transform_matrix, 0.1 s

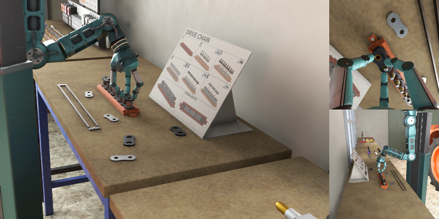R 270 -197 65, 4 -1 -100, 8 100 -1, 39, tips 0 -36 152, 9 5 151, -32 19 152. Base. Camera -903 -1024 551, 81 46 -35, 51 -86 4
matrix: -0.996 0.081 0.041 0.270 0.080 0.997 -0.015 -0.197 -0.042 -0.011 -0.999 0.065; gripper: 0.039; thumb: 0.000 -0.036 0.152; index: 0.009 0.005 0.151; middle: -0.032 0.019 0.152
base: 0.000 0.000 0.000

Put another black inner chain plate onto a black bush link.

matrix: -0.996 0.081 0.040 0.270 0.080 0.997 -0.015 -0.197 -0.041 -0.012 -0.999 0.064; gripper: 0.024; thumb: 0.000 -0.029 0.150; index: -0.001 -0.001 0.144; middle: -0.019 0.012 0.148
